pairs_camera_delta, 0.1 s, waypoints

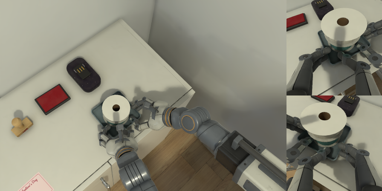R -27 59 933, -69 -3 72, 32 -90 28, 20, tips 0 -19 146, 12 17 147, -12 19 147. L -96 114 902, -31 -35 89, 95 -13 28, 21, tips 0 17 145, 12 -17 146, -12 -24 149. Camera 905, 9 -39 -92

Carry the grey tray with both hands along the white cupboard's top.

R: position x=-1 y=-1 z=-8 rotation rx=+0.0 ry=-0.2 rz=-0.2 grip=-3 thumb thumb_x=+0 thumb_y=-2 thumb_z=+1 index index_x=+0 index_y=+0 index_z=-1 middle middle_x=+0 middle_y=-11 middle_z=-3 | L: position x=+3 y=-5 z=-6 rotation rx=+0.4 ry=+0.1 rz=+0.7 grip=-15 thumb thumb_x=+0 thumb_y=+0 thumb_z=+0 index index_x=+0 index_y=+0 index_z=+0 middle middle_x=+0 middle_y=+16 middle_z=-5
